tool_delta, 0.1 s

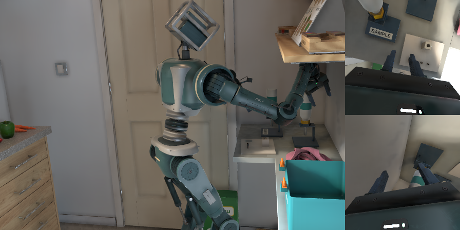R 690 415 1793, 42 87 27, -87 47 -16, 80. L 386 498 2017, 48 87 -8, -17 0 -99, 36. Base. Camera 675, -2 24 97, 100 6 0

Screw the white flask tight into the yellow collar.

done
